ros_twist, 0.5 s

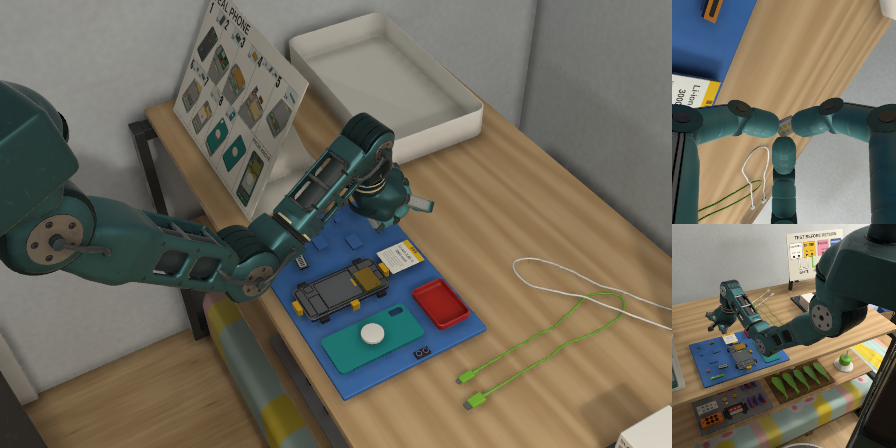R 640 -185 97, 65 -23 -72, 61 -41 68, 13, tips 0 -13 137, 13 8 136, -13 8 137. Base. Camera -262 -603 1041, 60 38 -70, 49 -87 -5

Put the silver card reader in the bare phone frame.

twist: {linear: {x: -0.050, y: 0.137, z: -0.012}, angular: {x: 1.02, y: 0.15, z: -0.97}}
gripper: {position: 0.000}
thumb: {thumb_x: 0.000, thumb_y: 0.000, thumb_z: 0.000}
index: {index_x: 0.000, index_y: 0.000, index_z: 0.000}
middle: {middle_x: 0.000, middle_y: 0.000, middle_z: 0.000}
cmd_vel: {linear: {x: 0.000, y: 0.000}, angular: {z: 0.000}}
